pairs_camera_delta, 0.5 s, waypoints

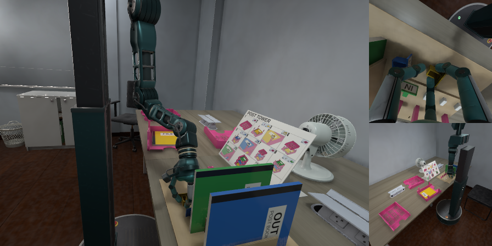R 3 264 652, -6 96 27, -24 -28 93, 25, tips 0 -21 152, 18 10 152, -18 10 152. Base. Camera 1211, 7 -96 -27

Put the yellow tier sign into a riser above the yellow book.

position x=+0 y=+0 z=+0 grip=-25 thumb thumb_x=+0 thumb_y=+17 thumb_z=-3 index index_x=-17 index_y=-10 index_z=-7 middle middle_x=+17 middle_y=-10 middle_z=-6 | base forward=+0 left=+0 turn_left=+0.0
